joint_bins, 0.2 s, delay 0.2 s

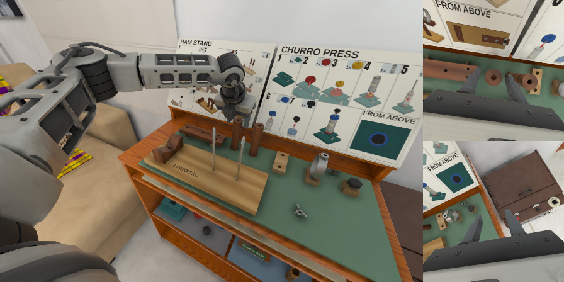R joints 78 65 -45 122 -107 109 60, 434 -317 260, 51 -14 -85, -26 -97 0, 50. L joints 100 37 -99 90 -101 69 49, 580 162 136, 44 -5 -90, -11 -99 0, 55. Torso joints 340. Base. Camera 117 38 425, 70 34 -62, 44 -90 0

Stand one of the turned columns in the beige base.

128 128 128 128 128 128 128 115 126 127 127 126 127 126 128 128 128 128 128 128
